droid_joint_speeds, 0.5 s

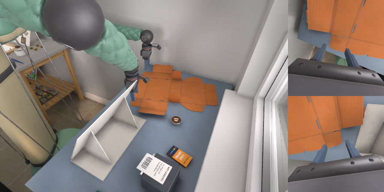R joints 77 26 -126 98 66 -49 100, 648 -59 74, 4 5 -100, -25 -97 -6, 60. L joints 25 34 -40 88 44 -87 16, 737 280 72, -2 -6 -100, -24 -97 6, 60. Torso joints 926. Base. Camera 696 -820 700, 0 77 -64, 100 -4 -4

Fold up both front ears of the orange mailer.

[-0.22, 0.00, 0.10, -0.12, -0.25, 0.00, 0.05, 0.46, -0.02, -0.06, -0.03, -0.18, -0.03, 0.14, -0.07, 0.46, -0.002, 0.000, 0.000, 0.000]
